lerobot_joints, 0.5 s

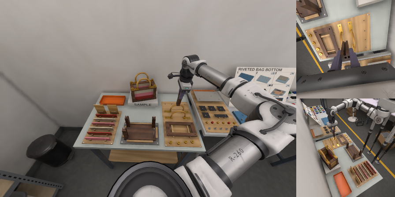R joints 67 104 -91 93 -76 89 -65, 747 -186 214, 0 0 -100, 100 1 0, 21. Torso joints 676. Base. Camera 252 3 665, 72 3 -70, 4 -100 0
{"j1.pos": 67.3, "j2.pos": 104.4, "j3.pos": -91.0, "j4.pos": 92.8, "j5.pos": -75.6, "j6.pos": 88.6, "j7.pos": -65.1, "grip.pos": 19, "t1.pos": 675.8, "forward.pos": 0.0, "left.pos": 0.0, "turn_left.pos": 0.0}

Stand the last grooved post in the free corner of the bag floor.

{"j1.pos": 74.7, "j2.pos": 108.0, "j3.pos": -84.5, "j4.pos": 115.2, "j5.pos": -70.0, "j6.pos": 87.2, "j7.pos": -49.4, "grip.pos": 0, "t1.pos": 675.9, "forward.pos": -0.1, "left.pos": 0.0, "turn_left.pos": 0.0}
